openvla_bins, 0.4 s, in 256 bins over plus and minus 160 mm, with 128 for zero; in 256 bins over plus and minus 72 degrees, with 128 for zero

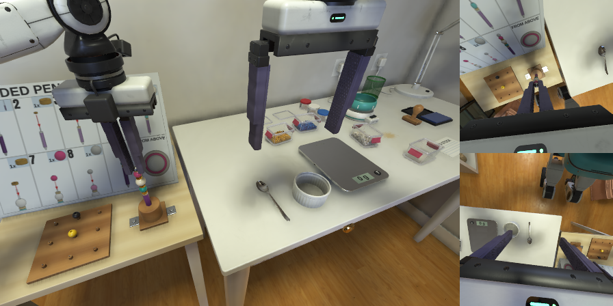R 103 -34 329, 0 79 61, -95 20 -25, 128. L -186 26 415, 0 79 61, 99 -8 10, 12. Base. Camera 1197, 0 -79 -61

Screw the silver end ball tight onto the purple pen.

128 128 128 128 128 128 255 128 128 128 128 128 128 53 128 128 128
